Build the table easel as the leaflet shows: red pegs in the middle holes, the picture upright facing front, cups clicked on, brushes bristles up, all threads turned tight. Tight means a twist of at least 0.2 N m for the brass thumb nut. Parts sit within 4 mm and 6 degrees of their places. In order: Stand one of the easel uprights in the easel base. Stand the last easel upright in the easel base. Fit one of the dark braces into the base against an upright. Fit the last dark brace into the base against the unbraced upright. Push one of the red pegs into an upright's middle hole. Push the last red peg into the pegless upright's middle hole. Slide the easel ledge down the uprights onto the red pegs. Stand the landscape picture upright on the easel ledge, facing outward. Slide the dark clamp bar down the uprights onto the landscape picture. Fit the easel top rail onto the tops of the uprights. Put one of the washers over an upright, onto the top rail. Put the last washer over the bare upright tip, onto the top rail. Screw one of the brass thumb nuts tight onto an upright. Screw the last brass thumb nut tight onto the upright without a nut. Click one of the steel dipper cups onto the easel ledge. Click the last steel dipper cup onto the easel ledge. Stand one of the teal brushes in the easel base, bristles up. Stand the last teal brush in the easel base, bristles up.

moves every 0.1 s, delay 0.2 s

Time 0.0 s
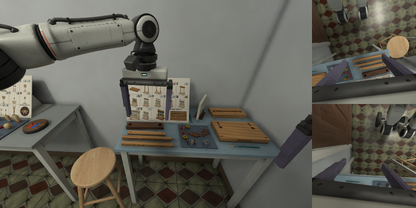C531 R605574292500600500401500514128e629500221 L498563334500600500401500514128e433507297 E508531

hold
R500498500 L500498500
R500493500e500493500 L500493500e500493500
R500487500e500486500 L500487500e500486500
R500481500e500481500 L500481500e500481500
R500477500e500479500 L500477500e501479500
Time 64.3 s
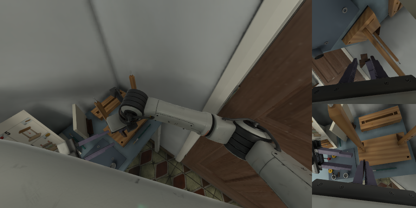C553 R466621306463592516578522558007e562572275 L456625298578522558458448575048e372542262 E514553

L499500499 B486500534
L498500499 B480499546
R499499499500499500500 B476499556
B473498564
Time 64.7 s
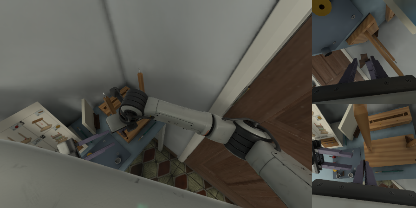C553 R466621306463592515578522558007e564572275 L456625298578522558458448575048e373542265 E514553

R499500500 B472498570
L500499499 B471498572
B471498570
L500500500 B472498566
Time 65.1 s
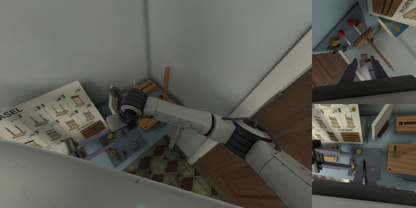C553 R466621306463592515578522559007e565571275 L455625299578521558458448575048e374542267 E514553

B475499560
B480499551
B484499540
B489499527
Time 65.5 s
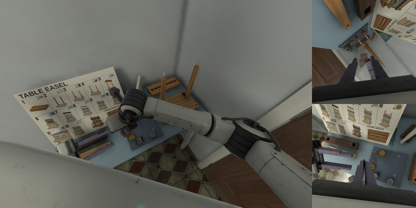C553 R466621306463592515578522559007e564572275 L455625299578521559458448575048e373542266 E514553

B495500513
R502500501 L502500501 B500500507
B504500513
B507500526
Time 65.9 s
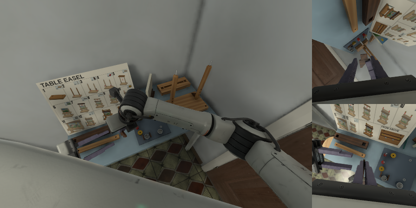C553 R466621306463592515578522559007e562572275 L455625299578521559458448575048e372542263 E514553

R499500500 L499500500 B509501539
R498500500 L498501500 B511501550
B513501559
B515501566
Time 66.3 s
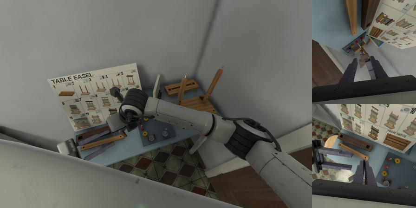C553 R466621306463591515578522559007e562572275 L456625299578521559458448575048e372542262 E514553

B516501570
L500500500 B517501573
B517501574
B516501572
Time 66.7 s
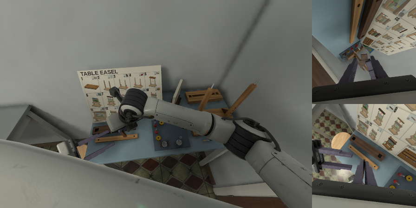C553 R466621306463592515578522559007e564571273 L455625298578521559458448575048e373542265 E514553

B515501568
B514501561
B512501553
B510500544
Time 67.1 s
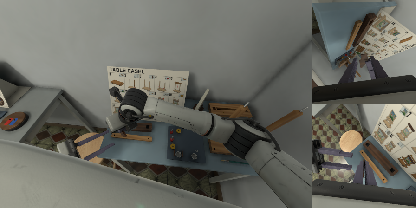C553 R466621306463592515578522559007e564571273 L455625298578521559458448575048e373542264 E514553

B508500533
B505500520
R501500500 B502500508
L501500500
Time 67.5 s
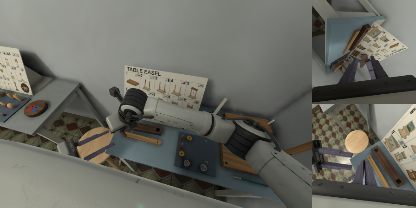C553 R466621306463592515578522559007e563571275 L455625298578521559458448575048e372542263 E514553

hold
R500500500500501500500
hold
hold
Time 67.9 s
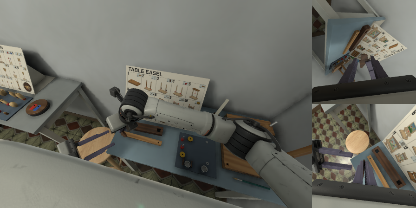C553 R466621306463592515578522559007e562571275 L456625299578521559458448575048e372542262 E514553

hold
R514493503500502496500
R529486505501503491500
R541486506501503491500
R549489506500504493500
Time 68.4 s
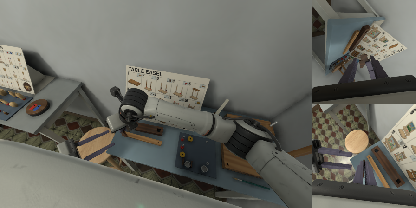C553 R468620307465592516579520557007e563571276 L456625299578521559458448575048e372542262 E514553

R553491507499504494500
R554494506499504494500
R554496506499504495500
R554497505499504496500
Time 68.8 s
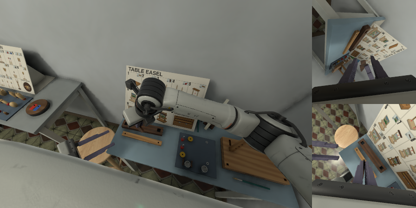C553 R486615309475595519584511553007e576566277 L456625299578521558458448575048e372542262 E514553

R554498504499505496500
R553498504499505497500
R553499504498505497500
R554500503498505497500
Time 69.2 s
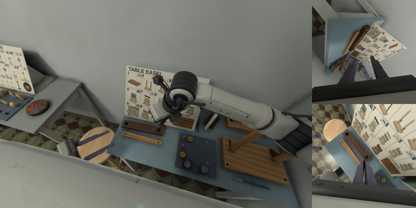C553 R513613311484597519588506547007e593564272 L456625299578521558458448575048e372542262 E514553

R554501503498505497500
R553502502497506498500
R553503501497507498500
R553504500497507498500
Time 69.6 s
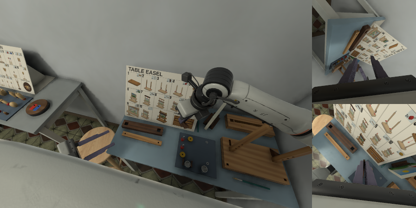C553 R537613313489598518592503540007e609561263 L456625299578521558458448575048e372542262 E514553

R553503500496507498500
R553504499496508498500
R553505498496508498500
R553506497495509499500
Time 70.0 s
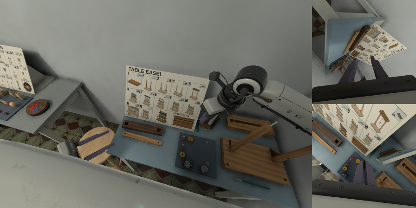C553 R561614313493599514595503530007e620558253 L456625299578521558458448575048e372542262 E514553

R552507495494510499500
R551508493493512499500
R549510491492513498500
R545511489491514498500
